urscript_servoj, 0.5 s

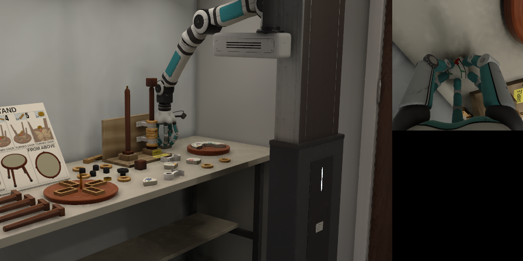R joints 4 93 48 0 39 -112, 695 -44 778, 0 0 -100, -31 95 0, 38, tips 0 -24 145, 29 -9 146, 18 24 146, -15 21 146, -27 -9 146. Torso joints 912. Camera -1082 1571 1260, 69 -71 -17, -71 -70 1
servoj([0.0722, 1.6282, 0.8339, 0.0068, 0.6762, -1.9593])
rq_move(194)
set_thumb([0.000, -0.024, 0.145])
set_index([0.029, -0.009, 0.146])
set_middle([0.018, 0.024, 0.146])
set_ring([-0.015, 0.021, 0.146])
set_little([-0.027, -0.009, 0.146])
set_torso([0.912])

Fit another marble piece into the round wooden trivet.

servoj([0.0717, 1.5832, 0.8903, 0.0064, 0.6658, -1.9587])
rq_move(220)
set_thumb([0.000, -0.017, 0.142])
set_index([0.013, -0.004, 0.139])
set_middle([0.008, 0.012, 0.139])
set_ring([-0.007, 0.009, 0.139])
set_little([-0.012, -0.004, 0.139])
